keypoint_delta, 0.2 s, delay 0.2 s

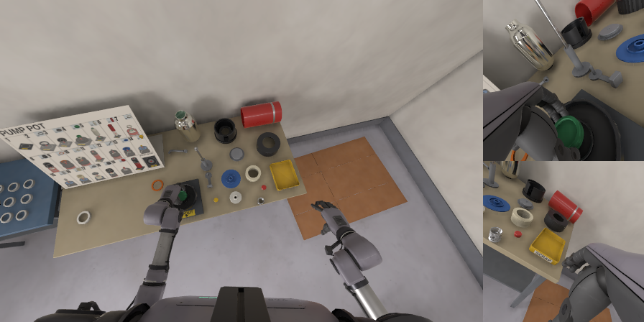R 341 751 8, 0 100 0, -13 0 99, 96, tips 15 -12 123, 26 105 124, 5 106 125, -16 106 122, -40 102 103. L -316 856 123, 0 100 -1, -2 -1 -100, 47, tips 15 -15 124, 23 -76 125, 5 -77 125, -12 -43 56, -28 -39 51. Base. Camera 924, 0 94 35, 100 0 0

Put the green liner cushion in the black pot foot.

R500500500499500499499500499 L499506499501501515501501485t501486498i499508499m500508498r500500500l500500500 B500500500
